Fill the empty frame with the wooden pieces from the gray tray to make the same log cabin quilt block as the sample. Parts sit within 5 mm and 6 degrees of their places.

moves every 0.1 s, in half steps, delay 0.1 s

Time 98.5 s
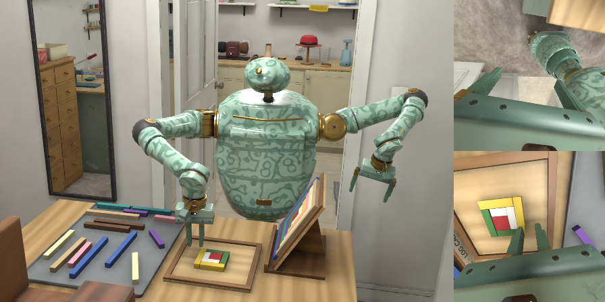C520 R476692572501600500400501500024e431622630 L627682638486596524406480527110e674605681

R444498571502460499500
R443498569503460501500
R443500569503460501500
R444500571501458502500
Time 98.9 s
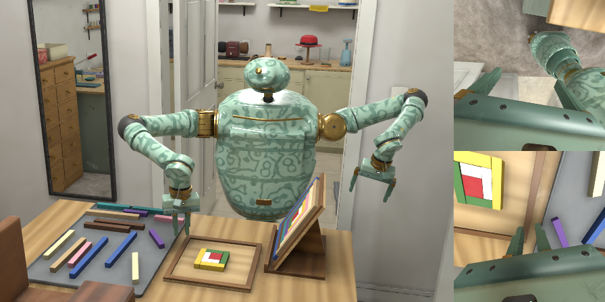C520 R466692585501600500403501475024e421623640 L627682638486596524406480527110e674605681

R444500571500460500500
R443500569502460499500
R443500569503460501500
R443500569501458502500
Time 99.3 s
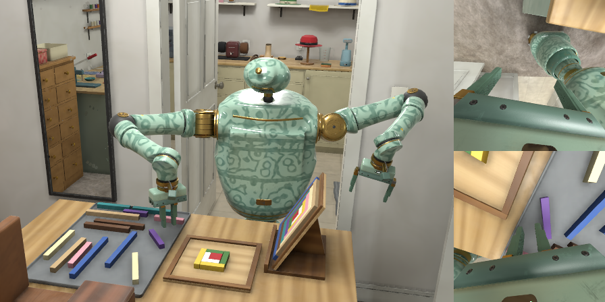C520 R453692601501600500417500445024e408627659 L627682638486596524406480527110e674605681

R443500569501460502500
R442500571501460502500
R442500571503460501500
R443500569502458499500
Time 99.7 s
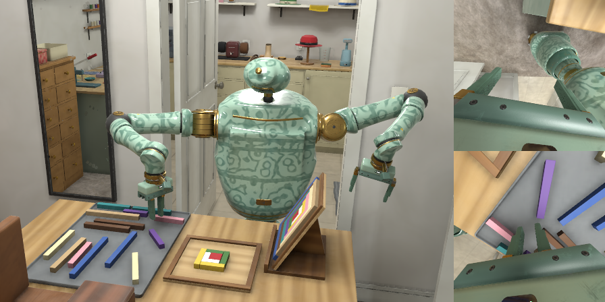C520 R441692615500600500436499423024e403631678 L627682638486596524406480527110e674605681

R445502568500460500500
R444502571501460502500
R443506569501460502500
R446512565501460502500e514526588
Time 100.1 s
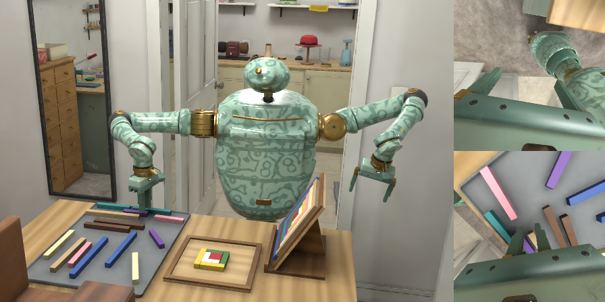C520 R430692629499600500461499408024e402635698 L627682638486596524406480527110e674605681

R457522552501468502500e514526568
R470528535501476502500
R486518517502488499500
hold
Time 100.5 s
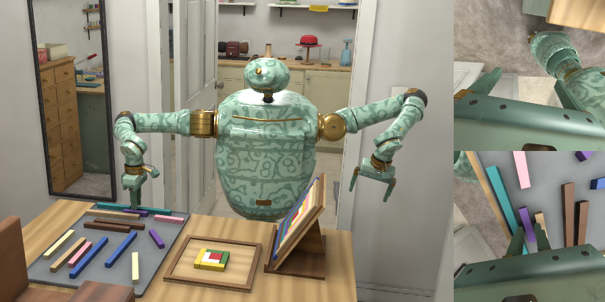C520 R422697639499600500481500402024e405639709 L627682638486596524406480527110e674605681

R501500502500500500500
R500500500
hold
R500500500500500500496
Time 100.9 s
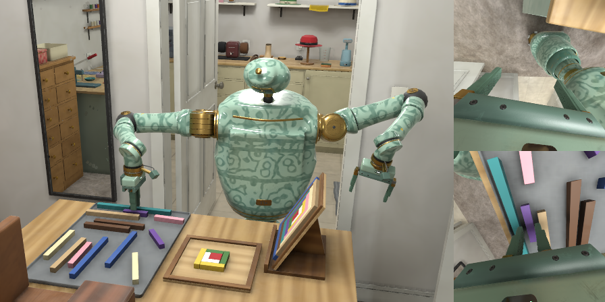C520 R421697639499600500482500402024e405639709 L627682638486596524406480527110e674605681

R500508500
R502514499
R502518499501502502500
R500516500
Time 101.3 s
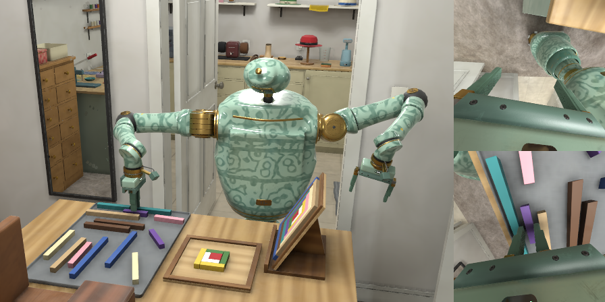C520 R422699639499600500482500402020e404639708 L627682638486596524406480527110e674605681

R500510500
hold
R500500500
hold
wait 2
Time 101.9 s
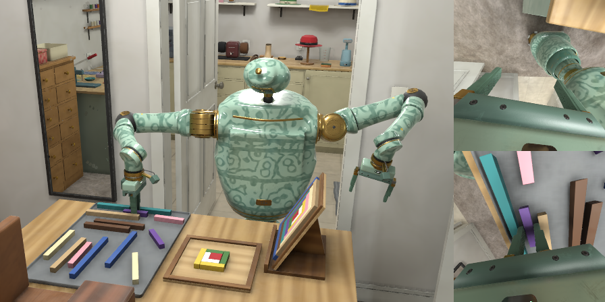C520 R422701639498600500481500402020e404639708 L627682638486596524406480527110e674605681

R501500502500500500490
hold
hold
hold
R500488500500500500493
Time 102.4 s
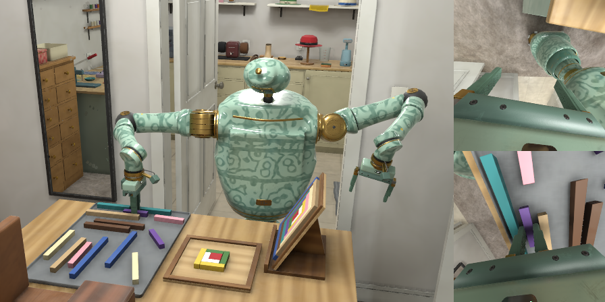C520 R422701639499600500481500402017e404639708 L627682638486596524406480527110e674605681

R500466500
R514450487
R542446466
R565458445
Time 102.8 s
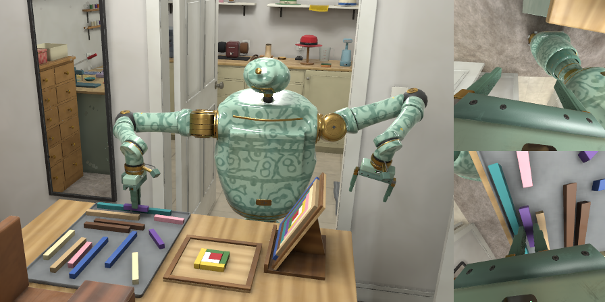C520 R425692636498600500481500402017e403637704 L627681638486596524406480527110e674605681

R580478432
R587490425
R587498425e506472375
R588498427e516468382
